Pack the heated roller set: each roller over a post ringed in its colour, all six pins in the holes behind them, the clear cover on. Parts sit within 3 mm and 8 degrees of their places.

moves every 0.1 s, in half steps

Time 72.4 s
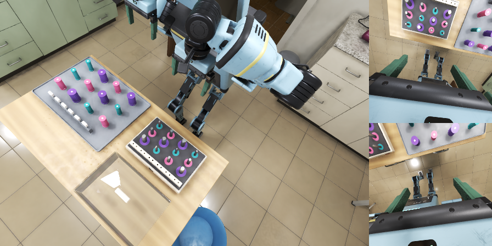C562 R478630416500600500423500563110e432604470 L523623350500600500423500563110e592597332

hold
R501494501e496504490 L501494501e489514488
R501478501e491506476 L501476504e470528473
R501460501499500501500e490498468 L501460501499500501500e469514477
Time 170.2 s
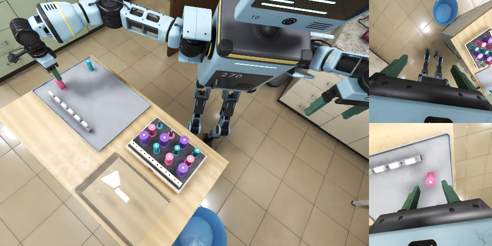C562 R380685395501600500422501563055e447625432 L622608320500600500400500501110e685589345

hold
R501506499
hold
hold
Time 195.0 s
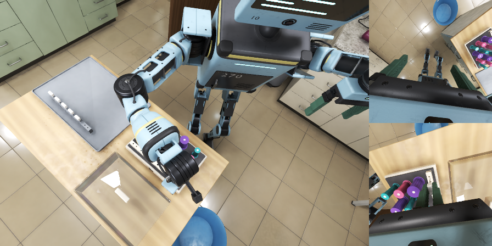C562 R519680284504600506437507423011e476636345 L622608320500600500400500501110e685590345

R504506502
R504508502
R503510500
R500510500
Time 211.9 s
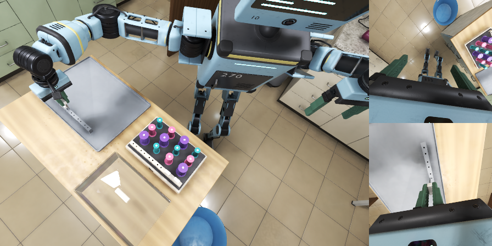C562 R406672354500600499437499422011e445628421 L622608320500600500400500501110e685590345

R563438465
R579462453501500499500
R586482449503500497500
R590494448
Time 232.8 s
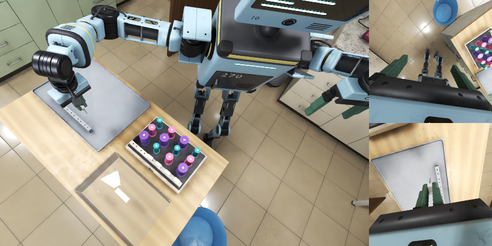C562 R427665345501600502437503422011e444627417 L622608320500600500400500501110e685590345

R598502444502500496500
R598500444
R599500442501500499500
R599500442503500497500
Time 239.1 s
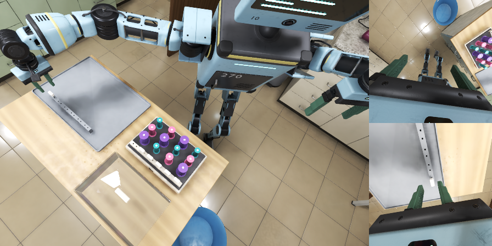C562 R381680375500600500437500422036e444627417 L622608320500600500400500501110e685590345

R478560512
R494542503
hold
hold
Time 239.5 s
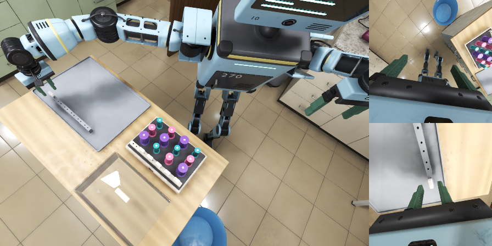C562 R378689376500600500437500422036e444628415 L622608320500600500400500501110e685590345

R500500500
hold
R499508499500500500496
R500522497
R501530499500500500489
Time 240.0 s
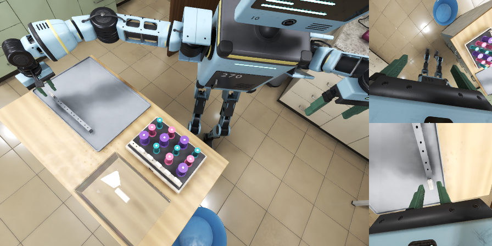C562 R378691376500600500437500422032e444629415 L622608320500600500400500501110e685590345

R500528500
R500520500
R500508500
hold
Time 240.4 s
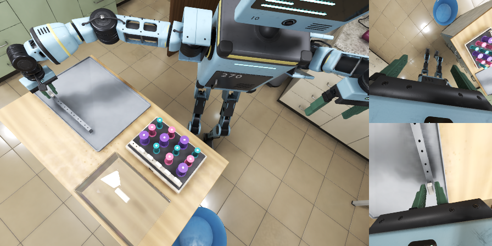C562 R378695376500600500437500422023e444629414 L622608320500600500400500501110e685590345

R500500500500500500478
R500500500
hold
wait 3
R500498500
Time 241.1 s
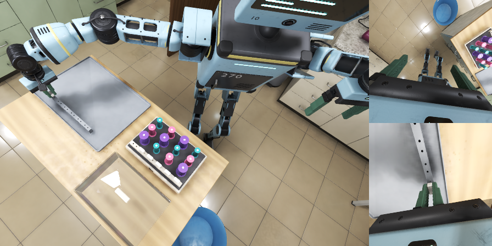C562 R378695376500600500437500422011e444629414 L622608320500600500400500501110e685590345

R500484500
R500468500
R500448500
R501432499
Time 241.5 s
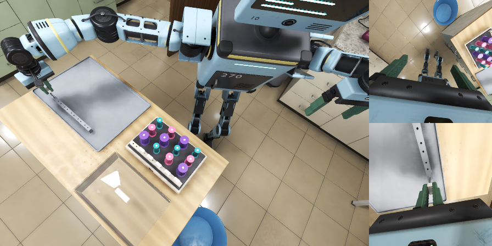C562 R378686376500600500437500422011e444628415 L622608320500600500400500501110e685590345

R507414496
R517406490
R545418475e502494523
R573440458501500499500
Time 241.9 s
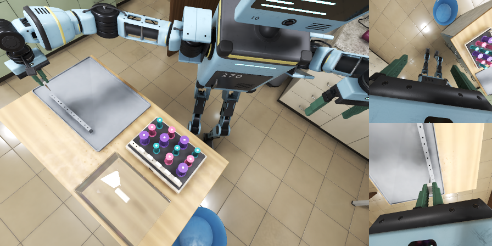C562 R385668372499600500437500422011e445626418 L622608320500600500400500501110e685590345

R589466449
R598486444502500496500
R599498442502500496500
R599502442502500496500
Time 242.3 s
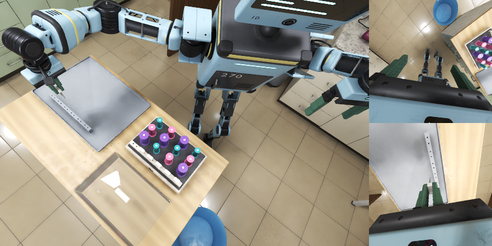C562 R405665360500600502437501422011e445625423 L622608320500600500400500501110e685590345

R602502443502500496500
R602502443
R600502441502500496500
R600502441
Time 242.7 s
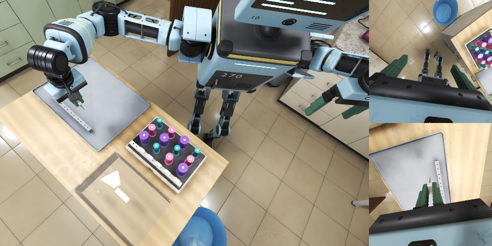C562 R426665348502600503437503423011e445625420 L622608320500600500400500501110e685590345

R600502441503498497500
R600502444503498497500
R600500444502500496500
R598500444
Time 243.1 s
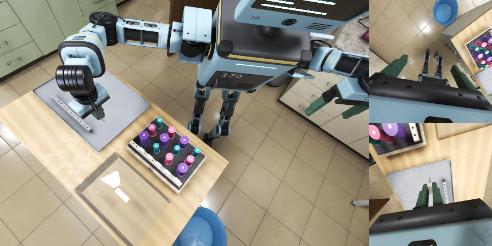C562 R448665335503600504437505422011e444628409 L622608320500600500400500501110e685590345

R598500444501500499500
R598502444503500497500
R598506444e512514424
R592514446
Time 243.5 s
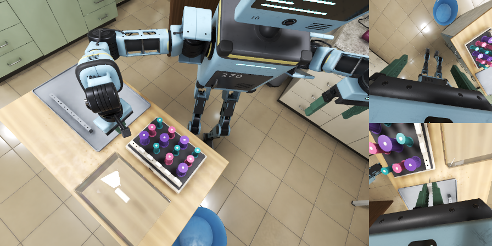C562 R466666325504600506437507422011e446632393 L622608320500600500400500501110e685590345

R567540461
R538568479
R512564492
R501546499
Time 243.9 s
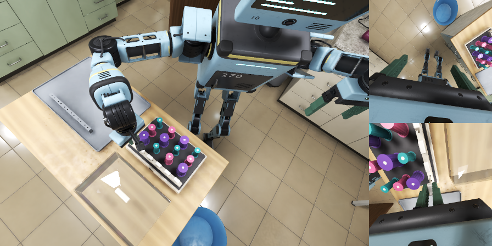C562 R476678319504600506437507422011e448636387 L622608320500600500400500501110e685590345

R500524500
hold
hold
R499500501
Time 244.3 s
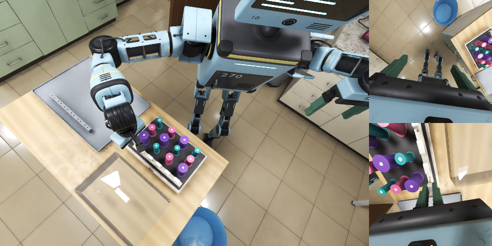C562 R476680319504600505437507422011e448636387 L622608320500600500400500501110e685590345

hold
R500502503
R500504503
R501508501
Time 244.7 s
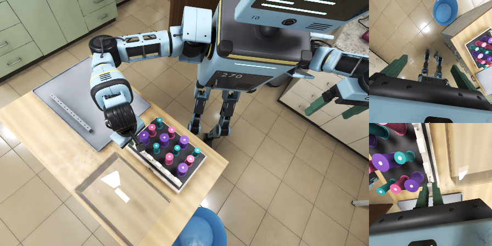C562 R476681319504600506437507422011e447636388 L622608320500600500400500501110e685590345

R500510500
R500510500
R499508499
R500510500
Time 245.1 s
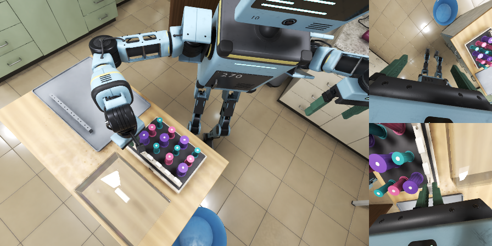C562 R476683319504600505437507422011e447636388 L622608320500600500400500501110e685590345

R500510500
R500510500
R500510500
R499510499
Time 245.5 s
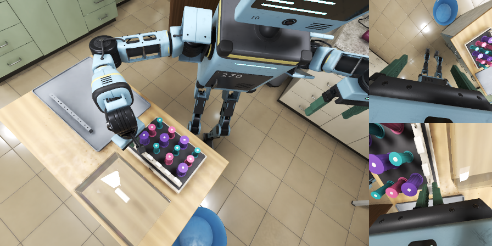C562 R476685319504600506437507422011e447637388 L622608320500600500400500501110e685590345

R499508499
R499506499
hold
hold
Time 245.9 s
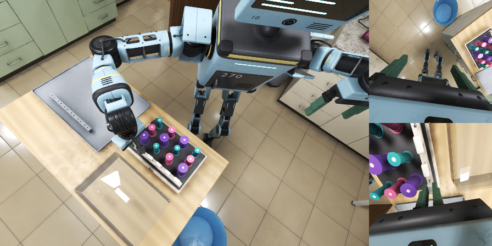C562 R476686319505600506437507422011e447637388 L622608320500600500400500501110e685590345

R499502499499500501513
hold
R500500500
hold
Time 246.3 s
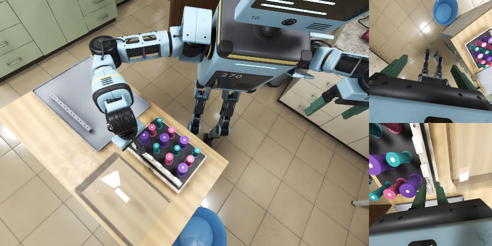C562 R476686319504600505437507422024e447637388 L622608320500600500400500501110e685590345

R500496500
R500478500
R500456497
R500442479
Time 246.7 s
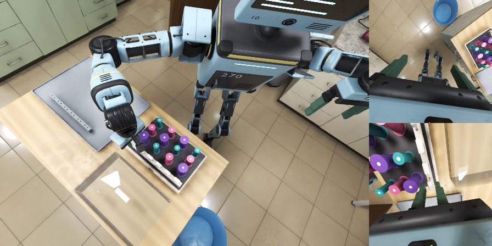C562 R476680318504600505437506422024e448636387 L622608320500600500400500501110e685590345

R498440456499500501509
R496458430497500503500
R494480411497500503510
R493494403497500503500e541500417
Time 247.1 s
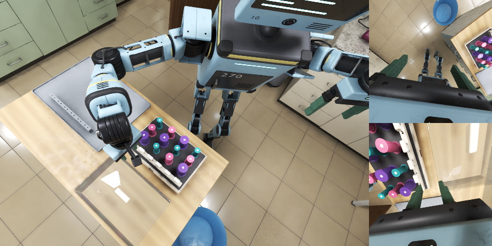C562 R475672305503600504437505422041e453637374 L622608320500600500400500501110e685590345

R493500401496500504505e545494421
R493502401496500504500
R493506403496500504500
R493514406496500504500
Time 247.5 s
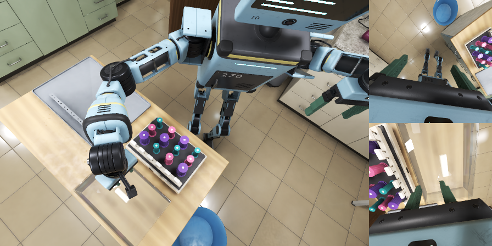C562 R473672284501600502437502422046e464636357 L622608320500600500400500501110e685590345

R494520416
R496528442
R496530466
R497522484
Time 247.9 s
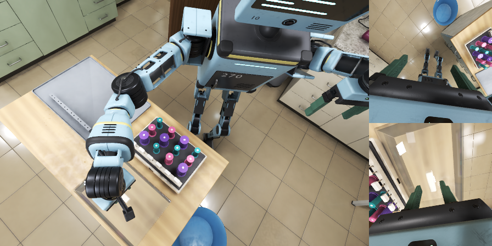C562 R472678270500600501437501422046e475635346 L622608320500600500400500501110e685590345

hold
hold
hold
R500516497499500501496
